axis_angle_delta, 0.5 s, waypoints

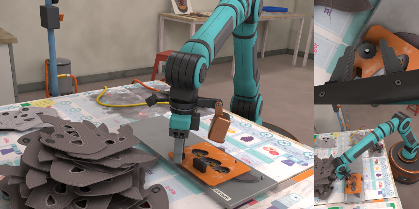R 925 108 40, 0 0 -100, -92 -40 0, 42. Base. Camera 1594 471 464, -78 -51 -36, -56 83 4

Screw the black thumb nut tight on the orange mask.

position: 0.0 0.0 0.0; rotation: -0.03 0.08 1.00 0.8; gripper: 0.2
base: 0.0 0.0 0.0
